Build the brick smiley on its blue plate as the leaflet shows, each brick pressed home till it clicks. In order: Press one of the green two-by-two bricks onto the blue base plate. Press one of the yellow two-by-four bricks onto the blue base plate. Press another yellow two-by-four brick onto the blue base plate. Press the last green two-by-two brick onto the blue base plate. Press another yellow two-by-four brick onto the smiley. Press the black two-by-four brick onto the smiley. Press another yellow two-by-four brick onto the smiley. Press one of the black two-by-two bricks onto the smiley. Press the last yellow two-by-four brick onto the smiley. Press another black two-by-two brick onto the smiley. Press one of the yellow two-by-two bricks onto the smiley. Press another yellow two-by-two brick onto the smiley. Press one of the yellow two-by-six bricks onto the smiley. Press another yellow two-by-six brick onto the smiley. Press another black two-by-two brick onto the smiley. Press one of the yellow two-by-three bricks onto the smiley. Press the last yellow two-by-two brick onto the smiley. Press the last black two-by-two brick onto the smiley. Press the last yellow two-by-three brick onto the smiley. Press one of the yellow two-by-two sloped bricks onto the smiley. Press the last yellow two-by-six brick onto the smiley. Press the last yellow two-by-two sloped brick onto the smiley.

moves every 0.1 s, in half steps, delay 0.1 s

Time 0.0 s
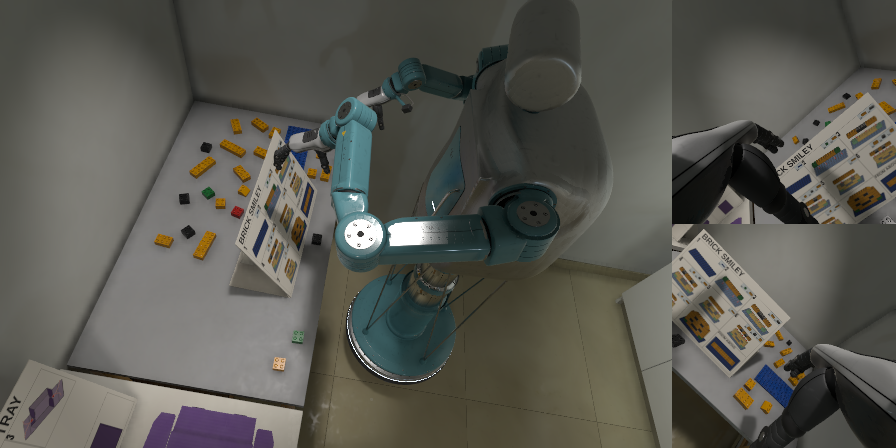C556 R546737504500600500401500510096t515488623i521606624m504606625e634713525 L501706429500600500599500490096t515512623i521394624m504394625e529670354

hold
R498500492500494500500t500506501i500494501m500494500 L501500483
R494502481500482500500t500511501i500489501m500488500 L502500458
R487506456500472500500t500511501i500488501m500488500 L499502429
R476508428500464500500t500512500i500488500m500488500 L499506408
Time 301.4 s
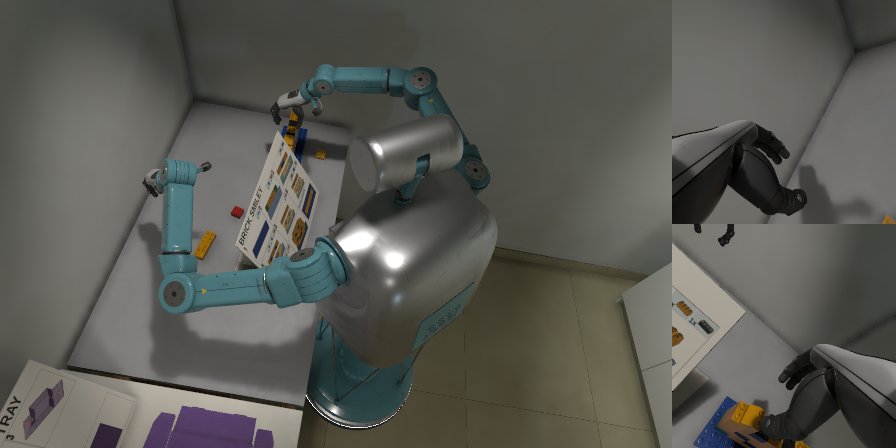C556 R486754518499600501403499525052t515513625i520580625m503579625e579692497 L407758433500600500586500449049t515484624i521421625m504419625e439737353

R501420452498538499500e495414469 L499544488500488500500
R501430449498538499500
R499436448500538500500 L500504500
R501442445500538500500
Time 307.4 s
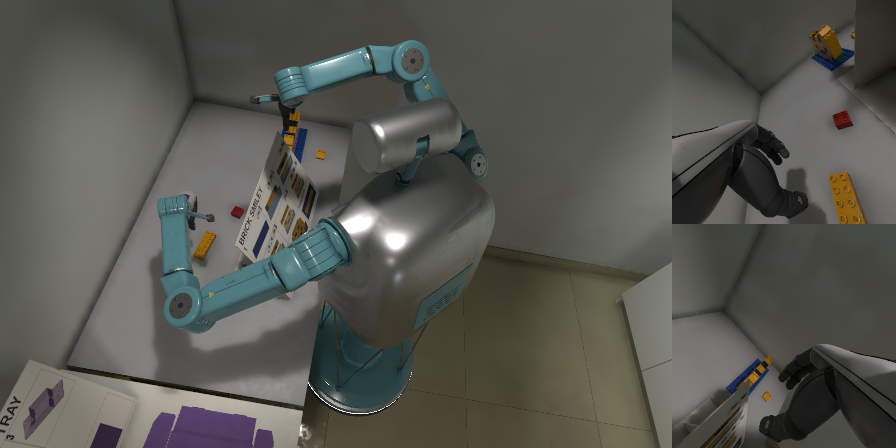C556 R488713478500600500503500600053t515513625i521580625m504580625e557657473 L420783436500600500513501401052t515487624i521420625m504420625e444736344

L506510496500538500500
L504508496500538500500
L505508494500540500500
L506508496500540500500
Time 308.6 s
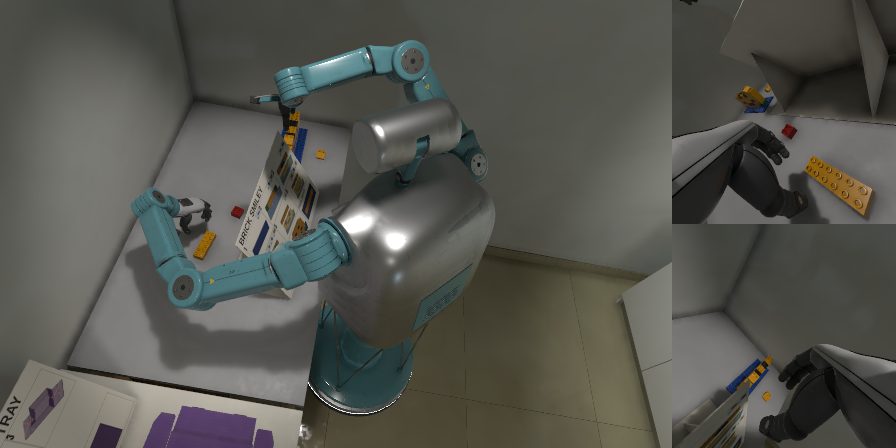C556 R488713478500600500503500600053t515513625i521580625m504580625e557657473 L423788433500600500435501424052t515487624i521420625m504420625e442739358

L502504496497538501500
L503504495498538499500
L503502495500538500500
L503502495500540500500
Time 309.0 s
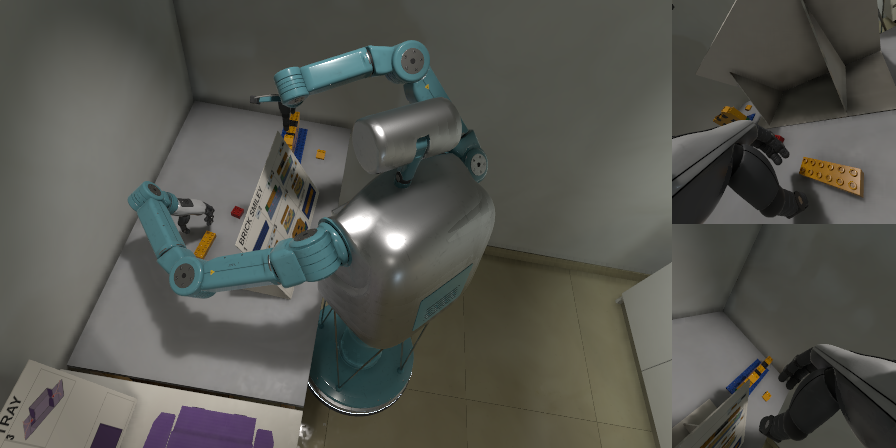C556 R488713478500600500503500600053t515513625i521580625m504580625e557657473 L423789432500600500416500446052t515487624i521420625m504420625e441739366

L503502495500538500500
L503502495500538500500
L501500494499538502500
L504500493499538502500
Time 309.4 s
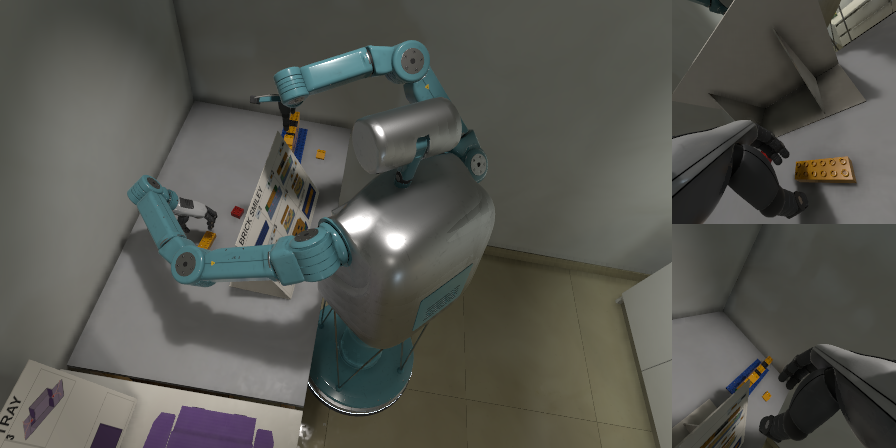C556 R488713478500600500503500600053t515513625i521580625m504580625e557657473 L424789431501600501404501472052t515487624i521420625m504420625e441738373

L504502491497538501500
L504502491498538499500e498486521
L506502487500538500500e492480512
L509504482500536500500e493482501
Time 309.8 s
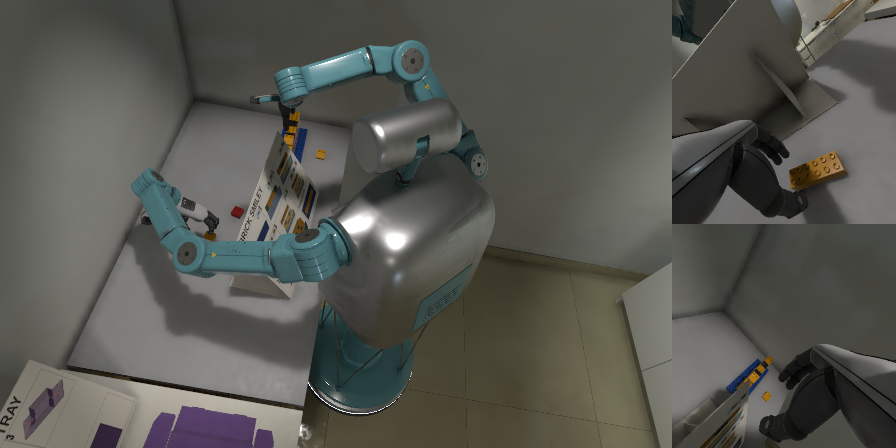C556 R488713478500600500503500600053t515513625i521580625m504580625e557657473 L425789429500600500400500500052t515487624i521420625m504420625e441736378

L512508479500534500500e494488495
L511514483500528500500e496494494
L509516487500522500500e497498496
L506512492
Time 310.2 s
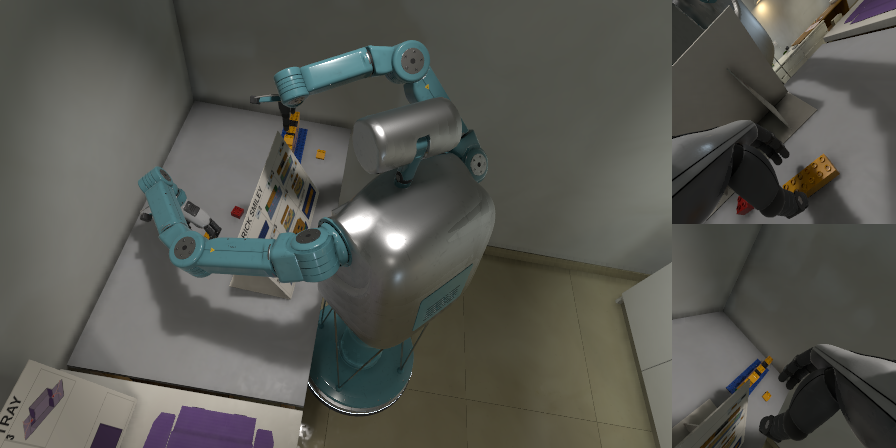C556 R488713478500600500503500600053t515513625i521580625m504580625e557657473 L427791426500600500403500524052t515487624i521420625m504420625e440733377

hold
hold
hold
L499526502t500495500i500505500m500504500
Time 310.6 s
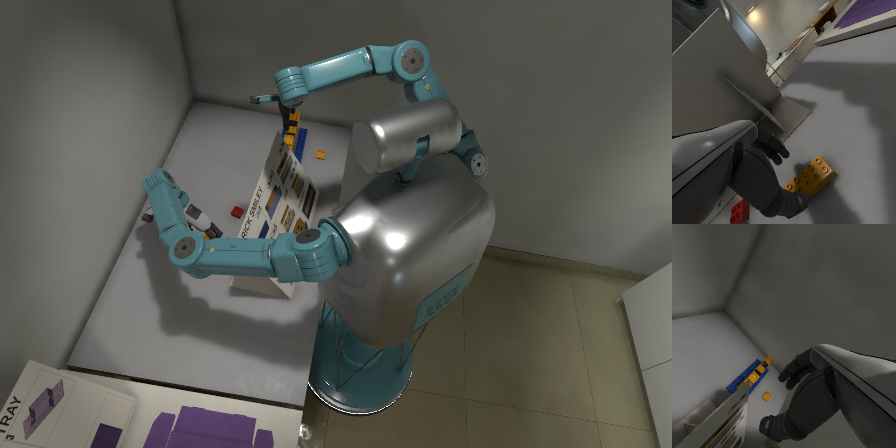C556 R488713478500600500503500600053t515513625i521580625m504580625e557657473 L427793425500600500404500529052t515487624i521420625m504420625e440733377

L497548501
L498550499t500495500i500505500m500504500
L500536500t500496500i500505500m500504500
L500524500t500496500i500504500m500504500
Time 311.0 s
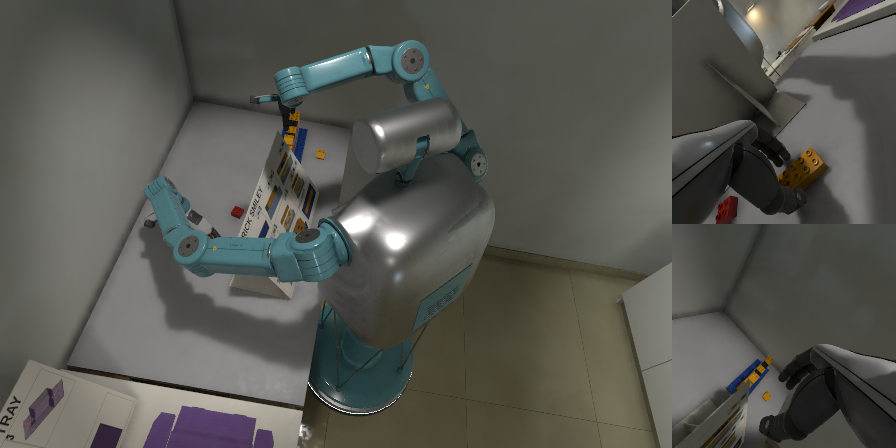C556 R487713478500600500503500600053t515513625i521580625m504580625e557657473 L427801425500600500404500528042t515482624i521425625m504424625e441736379

L500512500i500504500m500504500
L500504500t500496500i500504500m500504500
Lt500496500i500504500m500504500
Lt500496500i500504500m500504500
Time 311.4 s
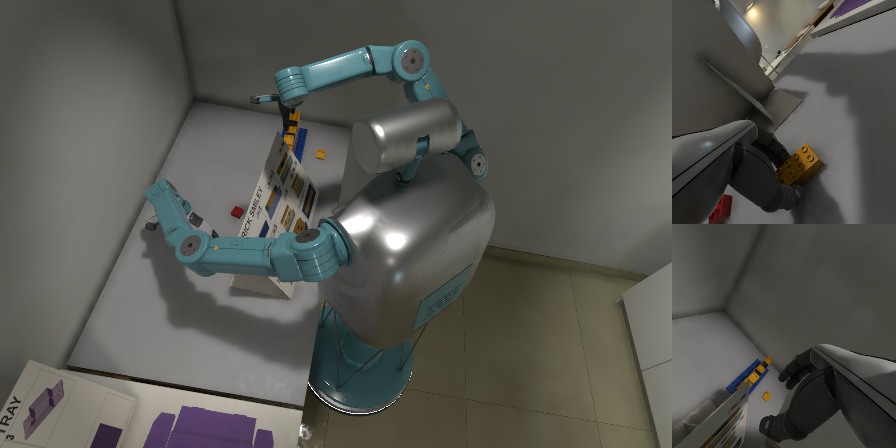C556 R488713478500600500503500600053t515513625i521580625m504580625e557657473 L427803425500600500404500528033t515478624i521430625m504429625e442737380

L500500500t500496500i500504500m500504500
Lt500501500i500499500m500504500
Lt500497499i500502499m499500500
Lt500491498i500505499m500501500
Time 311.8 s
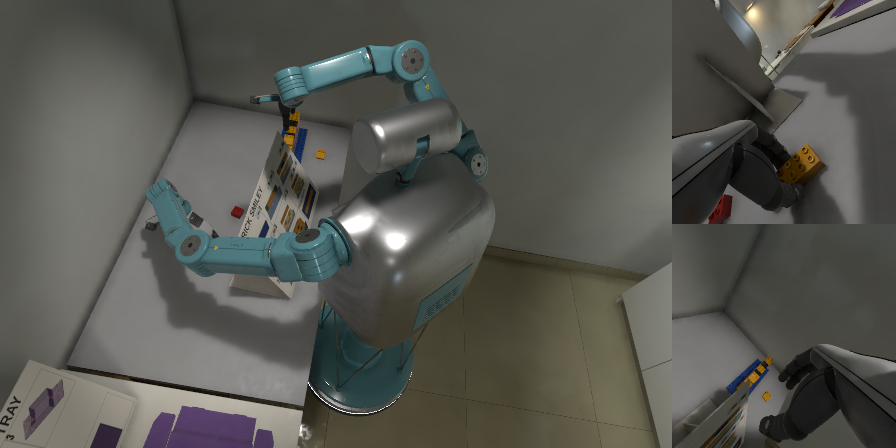C556 R488713478500600500503500600053t515513625i521580625m504580625e557657473 L427803425500600500404500528030t515477625i521432625m504433625e442737380

Lt501484496i500509498m500503499
Lt501484496i500510497
R511498492500502500500 L499486502m500505498
R529496481500504500500e513496513 L498458504502498501500
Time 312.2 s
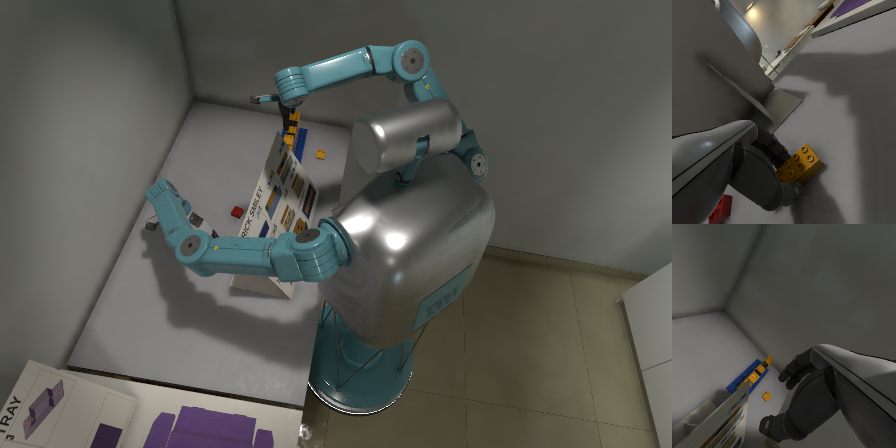C556 R488713477500600500503500600053t515513625i521580625m504580625e557657473 L427803425500600500404500528027t515474624i521433625m504432625e442737380

R548500466500506500500e517504529 L500442509502490501500i499510498
R563510455500508500500e517514538 L505444513500476500500
R566516452500508500500e517508529 L508450520500466500500
R563520455498508499500e516496512 L512450526500462500500
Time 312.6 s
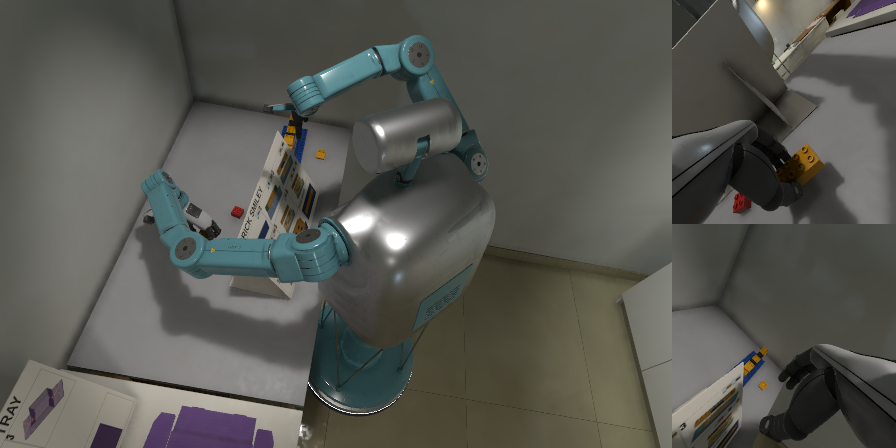C556 R498714470499600500508500600053t515513625i521580625m504580625e560658478 L428792427499600500401499517027t515474624i521433625m504432625e440734377

R554522460498506499500e517480493 L514444529500460500500
R543522468499506497500e513478487 L516442535501458498500
R528514480e507486490 L517440538501460498500
R511506492 L518440540501460498500
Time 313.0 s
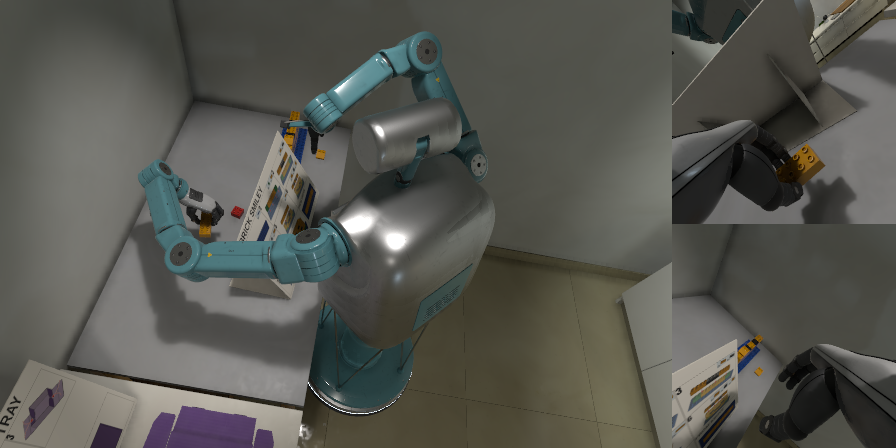C556 R509718462500600500512500599053t515513625i521580625m504580625e564655478 L431780434499600500401499488027t515474624i521433625m504432625e439732373

R503502499 L520440541500460500500
L522438542500460500500
L522436542500460500500e493480496
L521436544501460498500e493478501
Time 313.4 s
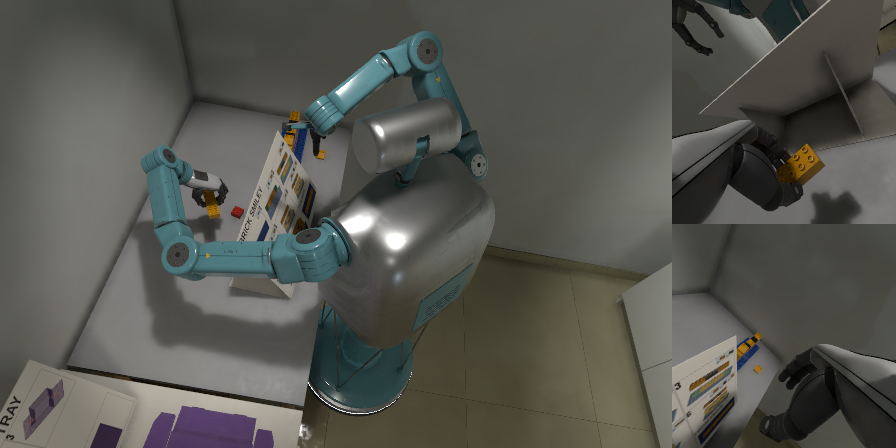C556 R510718462500600500512500599053t515513625i521580625m504580625e564654478 L435767443499600500409499460027t515474624i521433625m504432625e437729372

L521438544501460498500
L521438544501460498500
L521436544500460500500
L522436545500460500500
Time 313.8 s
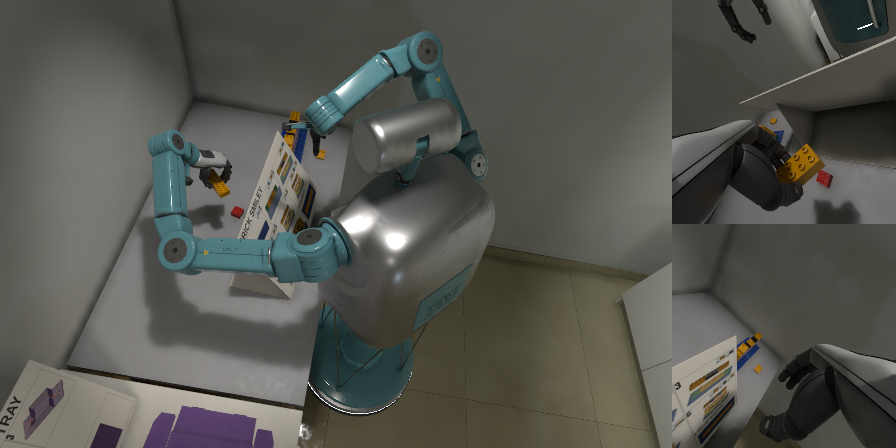C556 R510718462500600500512500599053t515513625i521580625m504580625e564654478 L439754452500600499424499435027t515474624i521433625m504432625e436725373

L522438545500460500500
L521440544503460499500
L519442543503458499500
L519442543500458500500
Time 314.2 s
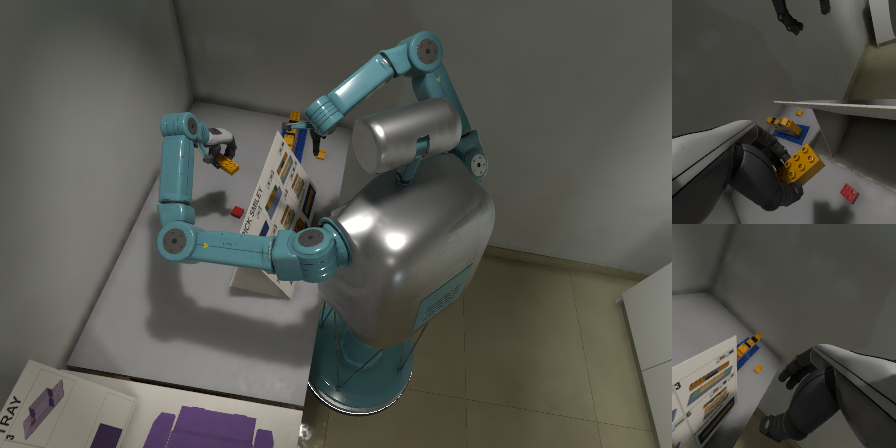C556 R510718462500600500512500599053t515513625i521580625m504580625e564654478 L444741461500600500446500416027t515474624i521433625m504432625e436720377

L520444541500460500500
L521448539500460500500
L518454536500460500500
L516458530502462501500
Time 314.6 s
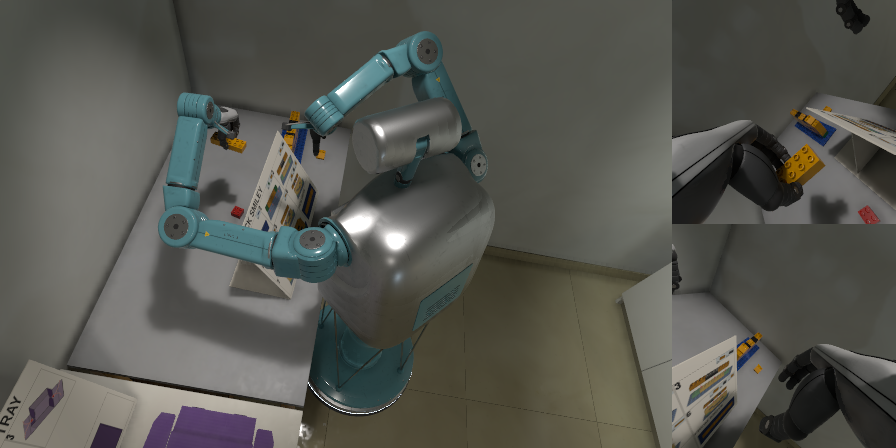C556 R510718462500600500512500599053t515513625i521580625m504580625e564654478 L448729470500600499474499404027t515474624i521433625m504432625e436715384

L511468523502468501500
L506482514500476500500e502482510
L503492508501484498500
L501496503
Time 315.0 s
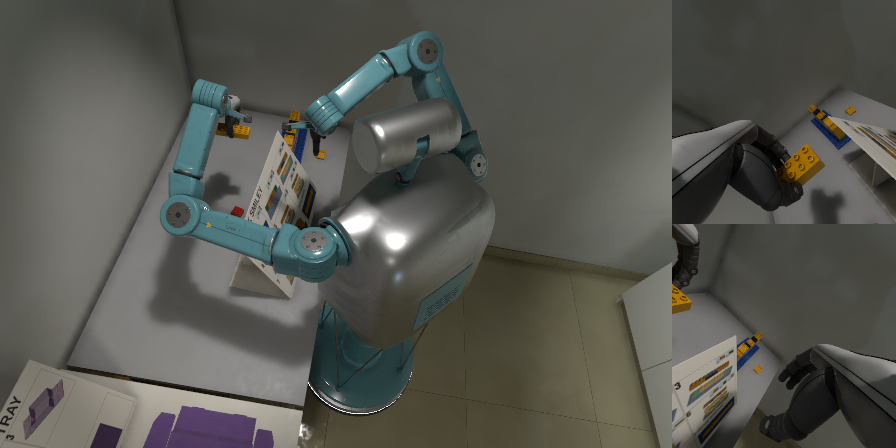C556 R510718462500600500512500599053t515513625i521580625m504580625e564654478 L450724474500600499495499400027t515474624i521433625m504432625e437710388

hold
hold
hold
B501494503
B502484508
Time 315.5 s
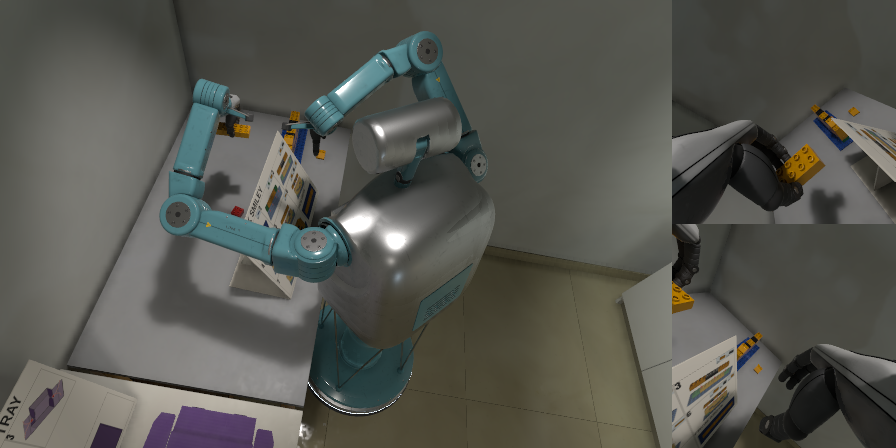C556 R510718462500600500512500599053t515513625i521580625m504580625e564654478 L450723474500600500497500400027t515474624i521433625m504432625e437710388

B503472514
B505462518
B507453523
B508446526
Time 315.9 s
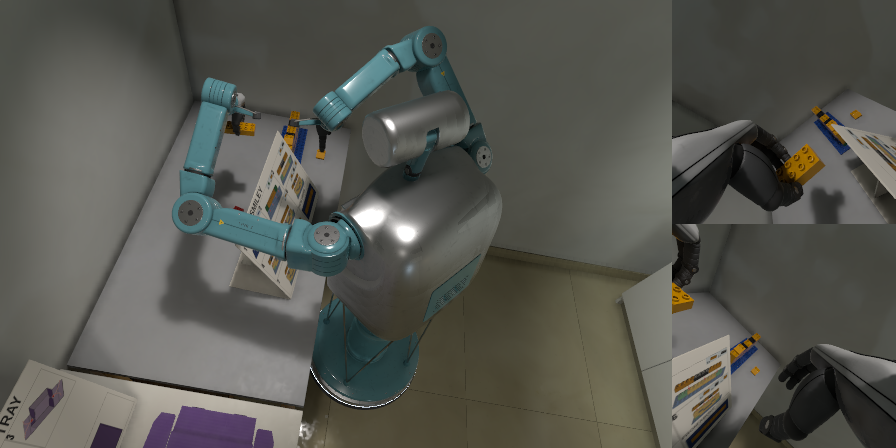C556 R515718467500600500508500600053t515513625i521580625m504580625e568654485 L455723477500600500500500400027t515474624i521433625m504432625e445710391

B508441529
B509438531
B509437531
B509438530
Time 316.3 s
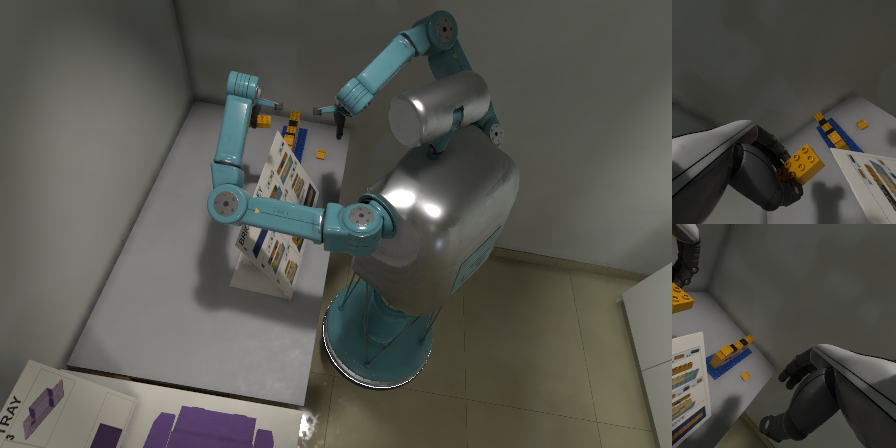C556 R526718481500600500500500600053t515513625i521580625m504580625e577654504 L465723486500600500509500400027t515474624i521433625m504432625e463710399

B509441529
B508447527
B507454523
B505462519
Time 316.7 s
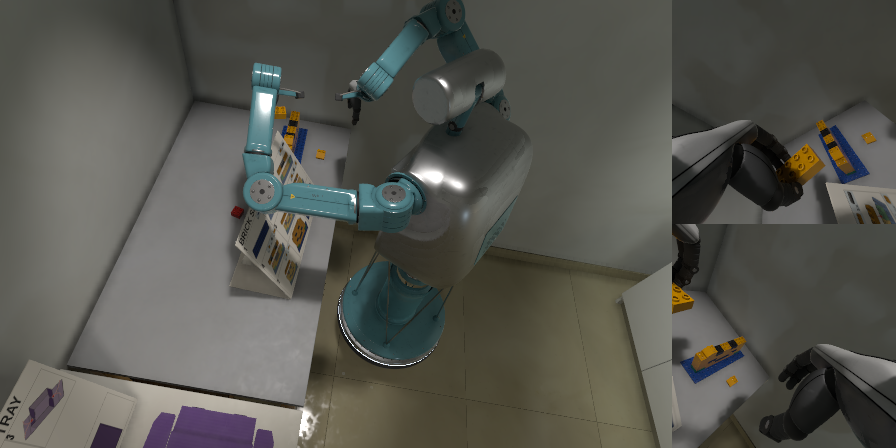C556 R536718497500600500491500600053t515513625i521580625m504580625e585654523 L475723496500600500518500402027t515474624i521433625m504432625e480710409

B504471514
B502482509
hold
hold
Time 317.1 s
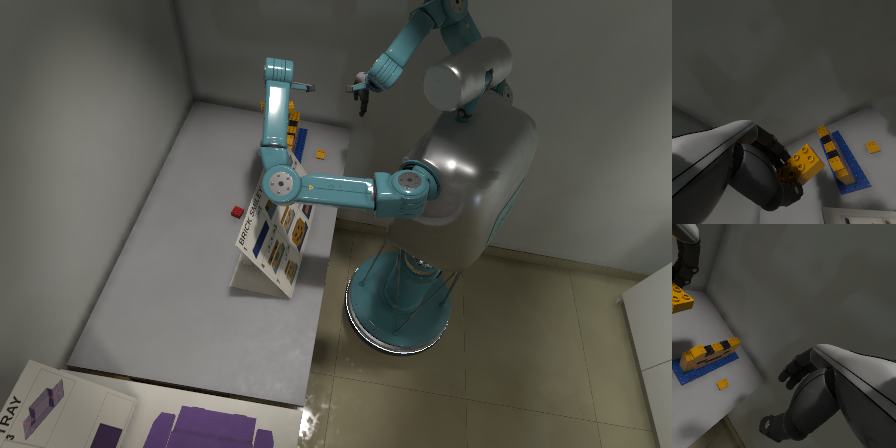C556 R540718505500600500486500599053t515513625i521580625m504580625e588654534 L480723501500600500523500403027t515474624i521433625m504432625e489710415

hold
hold
hold
hold
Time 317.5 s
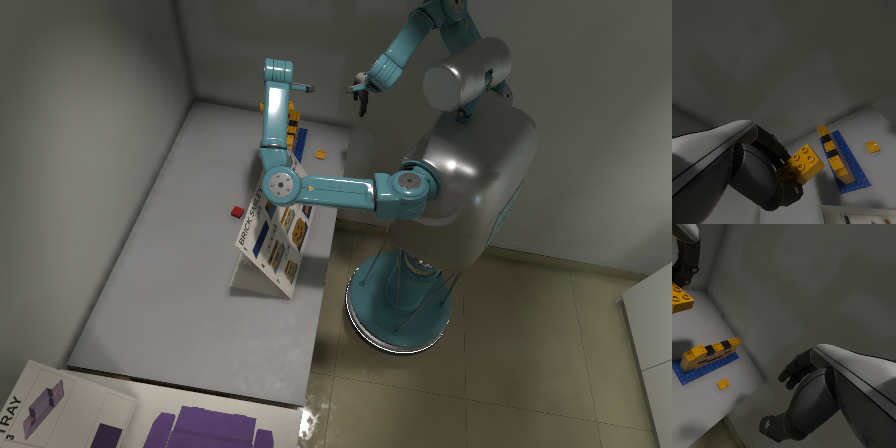C556 R540718504500600500486500599053t515513625i521580625m504580625e588654533 L479723501500600500523500403027t515474624i521433625m504432625e489710414

hold
hold
hold
L502498504500490500500
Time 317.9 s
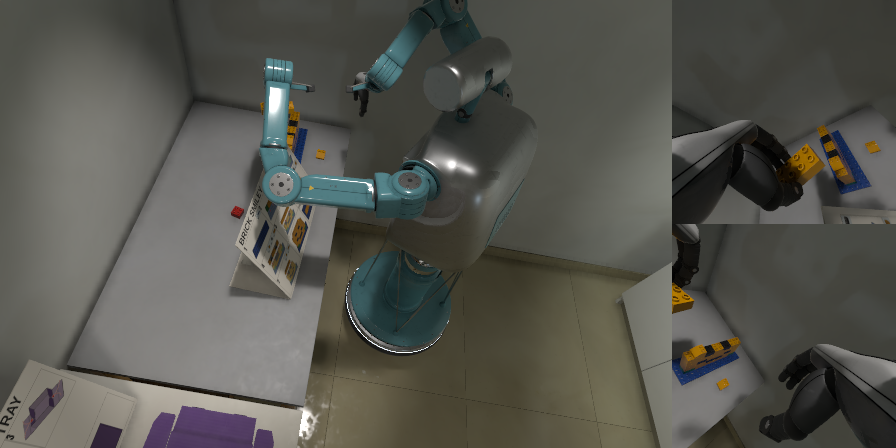C556 R540718504500600500486500599053t515513625i521580625m504580625e588654534 L479723501500600500523500403027t515474624i521433625m504432625e489710414

L502500510501480501500
L505510521501472501500
L506520529500466500500
L508530536500462500500
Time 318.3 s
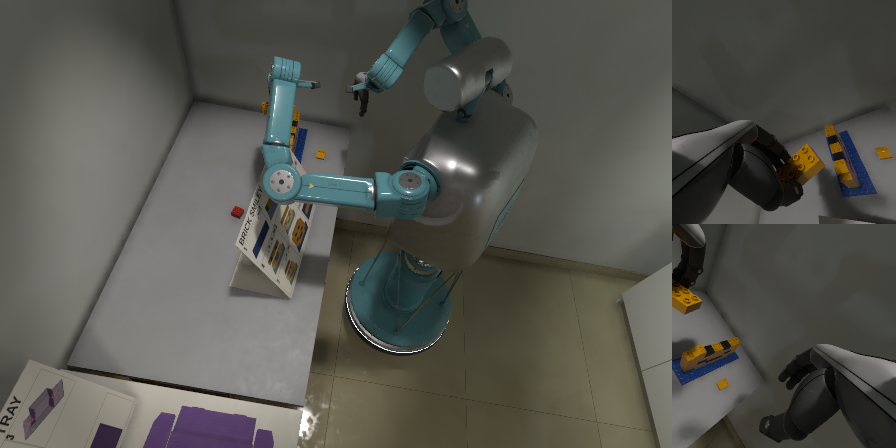C556 R540718504500600500486500599053t515513625i521580625m504580625e588654534 L480725504500600500538501407027t515474624i521433625m504432625e489710416

L509538541500462500500
L511544542500464500500
L511546545500464500500
L511550547500464500500t501486497i500511497m501505498
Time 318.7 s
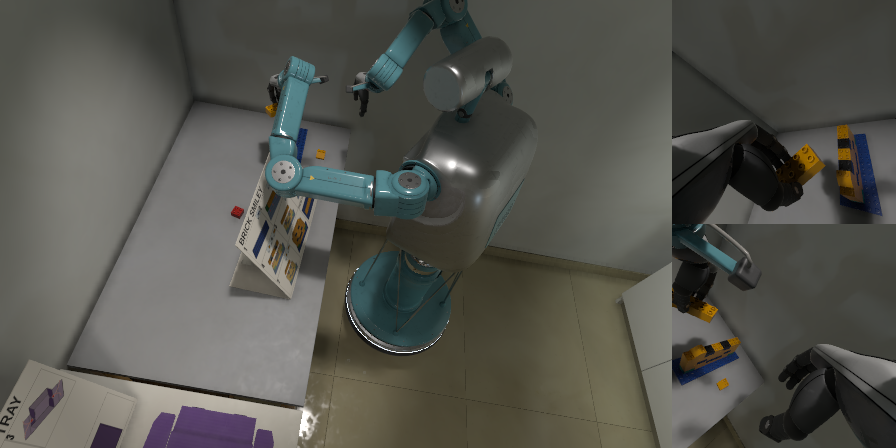C556 R540718504500600500486500599053t515513625i521580625m504580625e588654534 L482733512500600500561500421027t515474624i521433625m504432625e490712424

L511552547501464501500
L511556547500462503500
L511556547500462500500
L511560547500464500500
